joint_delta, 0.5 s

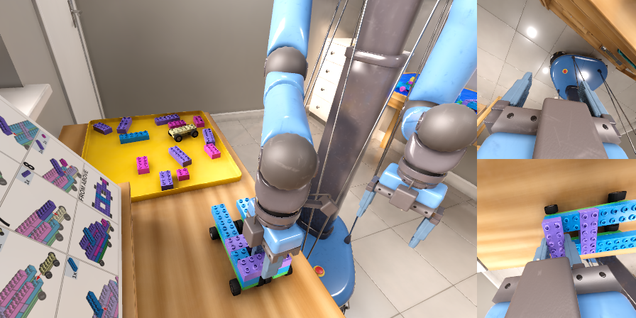R joints -38 38 52 0 -90 60, 533 132 67, 1 0 -100, -39 -92 0, 31. L joints 12 -20 132 0 -111 -12, 294 261 94, 0 0 -100, 0 -100 0, 94. Torso joints 665. Base. Camera 773 262 472, -61 -55 -57, -70 71 7

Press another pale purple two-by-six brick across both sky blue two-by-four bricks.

R500504466502519500469 L501504498500496499500 T499 B500500500
